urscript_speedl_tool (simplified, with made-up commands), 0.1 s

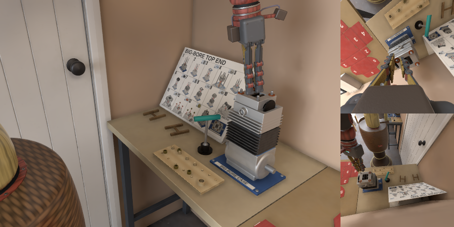R 218 258 706, 20 98 3, -12 0 99, 16. Base. Camera 562, 0 44 90, 100 0 0

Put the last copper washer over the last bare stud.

speedl(in_tool([-0.032, -0.010, 0.030, -0.02, -0.01, -0.13]), a=5)
rq_move(228)
set_base([0.000, 0.000, 0.00])
